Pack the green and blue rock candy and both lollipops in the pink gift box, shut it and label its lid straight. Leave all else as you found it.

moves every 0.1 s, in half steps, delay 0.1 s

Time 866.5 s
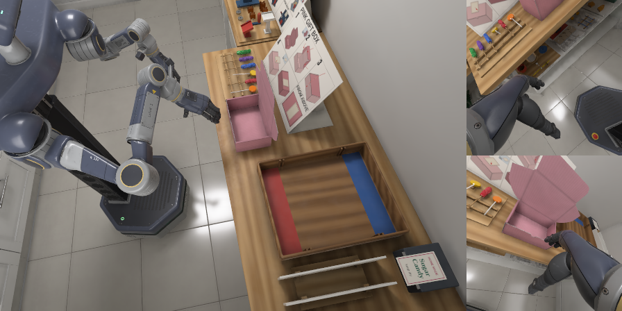C562 R464703397500600500600500497096t515488623i521606624m504606625r487607622l472604602e430670322 L409733461462590481408463508096t515512623i523394624m506394625r490460566l479461560e342717499

L458538451476504515500
L463532444474506511500e464528443
L467528437473508507500e470530434
L474520430472508505500e477530436
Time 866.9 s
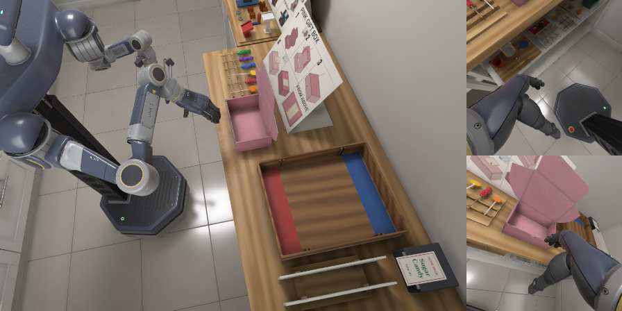C562 R464703397500600500600500497096t515488623i521606624m504606625r487607622l472604602e430670322 L400741450452581466412456520096t515512623i523394624m506394625r490460566l479461560e333723486

L482510426470508501500e486528436
L490504423470510498500e493528432
L500496422469510494500e500528431
L508488422470510490500e507526432
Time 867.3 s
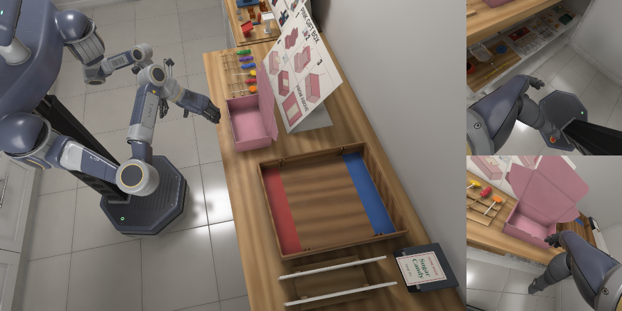C562 R464703397500600500600500497096t515488623i521606624m504606625r487607622l472604602e430670322 L397743432448571452415462535096t515512623i523394624m506394625r490460566l479461560e331729472

L515480427473510484500e517526434
L522472431475512480500e524524438
L529466435475512477500e532522441
L535462441478512474500e539520448
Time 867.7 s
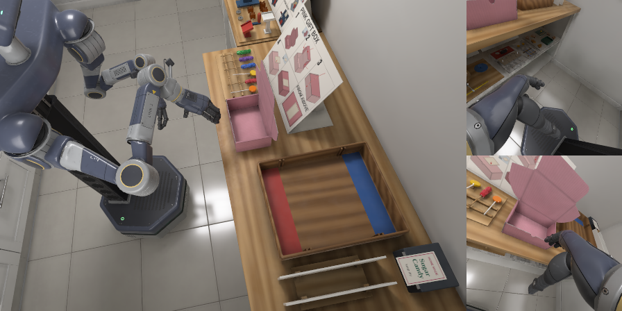C562 R464703397500600500600500497096t515488623i521606624m504606625r487607622l472604602e430670322 L402738416452567443415482549096t515512623i523394624m506394625r490460566l479461560e336734458

L538460450484512471500e545518457
L539458457486512469500e549516464
L542458465488512467500e551514473
L543460472492510466500e554512481
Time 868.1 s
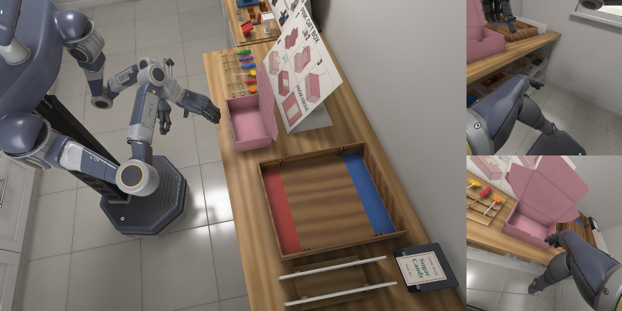C562 R464703397500600500600500497096t515488623i521606624m504606625r487607622l472604602e430670322 L411729405462569438419507558096t515512623i523394624m506394625r490460566l479461560e347738450

L540462478498510466500e555510491
L537466487502512468500
L535470494505512468500
L533476496508512468500e551500515
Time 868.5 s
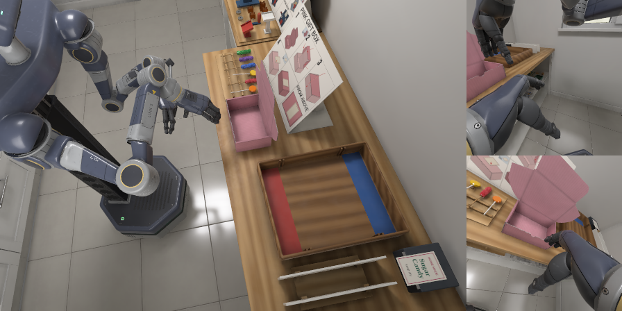C562 R464703397500600500600500497096t515488623i521606624m504606625r487607622l472604602e430670322 L421722401475576441429527565096t515512623i523394624m506394625r490460566l479461560e359739449

L530482502512510469500e546498525
L528488512515510472500e543498533
L524494513516512473500e539496537
L521502516517510478500e533494540
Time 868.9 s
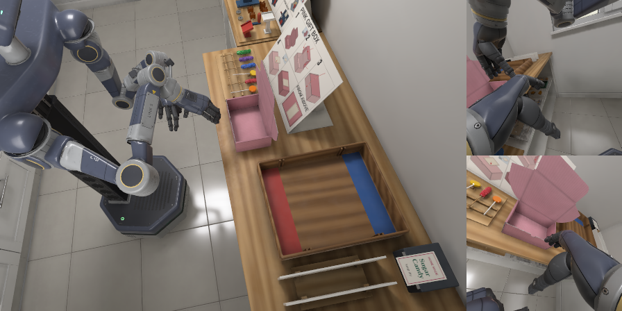C562 R464703397500600500600500497096t515488623i521606624m504606625r487607622l472604602e430670322 L428719403488586450443535574096t515512623i523394624m506394625r490460566l479461560e369739456

L517508520520508481500e528492543
L515512524522510482500e523492547
L512516527521510485500e518488547
L508520528520508489500e512488547
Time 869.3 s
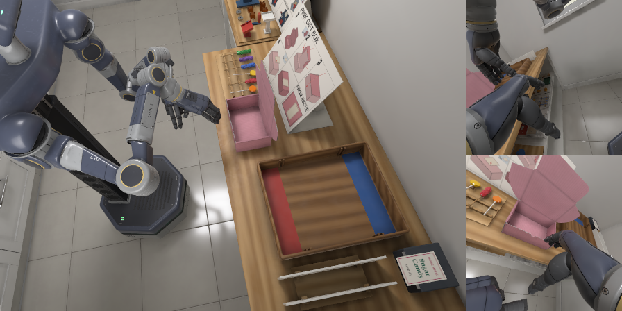C562 R464703397500600500600500497096t515488623i521606624m504606625r487607622l472604602e430670322 L433721408498593465454531583096t515512623i523394624m506394625r490460566l479461560e374737466

L505524531520508492500e506488547
L502526531520508492500e503486547
L499526531520506495500e499486542
L497526531517506497500e499486540
